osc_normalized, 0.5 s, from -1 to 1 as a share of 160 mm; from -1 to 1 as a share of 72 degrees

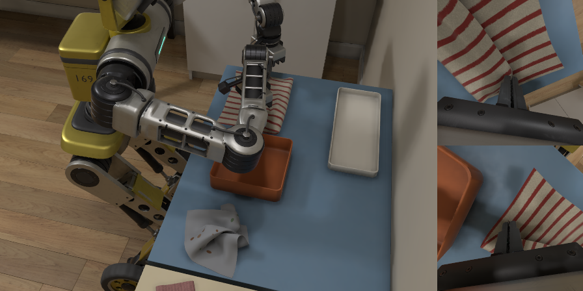R 347 11 25, 0 0 -100, -61 79 0, 2. L 375 208 25, 0 0 -100, -64 77 0, 2. Base. Camera 377 -963 939, -9 68 -73, 99 12 -1

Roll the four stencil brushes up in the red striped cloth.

[-0.003, 0.001, 0.022, 0.001, 0.000, -0.003, 0.49, -0.004, -0.001, 0.024, -0.001, 0.000, 0.004, 0.51, 0.000, 0.000, 0.000]
